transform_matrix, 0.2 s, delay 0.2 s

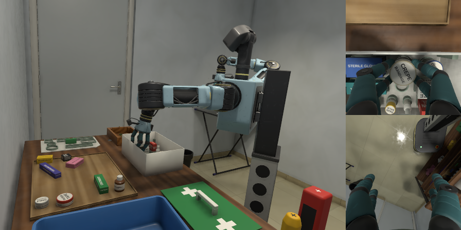R 263 -395 328, 0 0 -100, 0 100 0, 112, tips 19 -66 131, 19 66 131, -19 66 131, -19 -66 131. L 454 232 69, 12 21 -97, 86 -51 0, 32, tips 19 23 130, 19 -25 131, -19 -26 131, -19 24 131. Base. Camera -146 1064 439, 44 -88 -19, -88 -47 8
right matrix: -1.000 -0.001 -0.002 0.263 -0.001 1.000 0.001 -0.395 0.002 0.001 -1.000 0.328; gripper: 0.112; thumb: 0.019 -0.066 0.131; index: 0.019 0.066 0.131; middle: -0.019 0.066 0.131; ring: -0.019 -0.066 0.131
left matrix: 0.494 0.861 0.119 0.454 0.836 -0.508 0.205 0.232 0.237 -0.002 -0.971 0.069; gripper: 0.032; thumb: 0.019 0.023 0.130; index: 0.019 -0.025 0.131; middle: -0.019 -0.026 0.131; ring: -0.019 0.024 0.131
base: 0.000 0.000 0.000

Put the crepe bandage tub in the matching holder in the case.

right matrix: -1.000 -0.001 -0.001 0.263 -0.001 1.000 0.001 -0.394 0.001 0.001 -1.000 0.328
left matrix: 0.499 0.858 0.119 0.455 0.835 -0.513 0.196 0.233 0.229 0.001 -0.973 0.060; gripper: 0.017; thumb: 0.019 0.008 0.125; index: 0.019 -0.001 0.122; middle: -0.019 -0.001 0.122; ring: -0.019 0.001 0.122
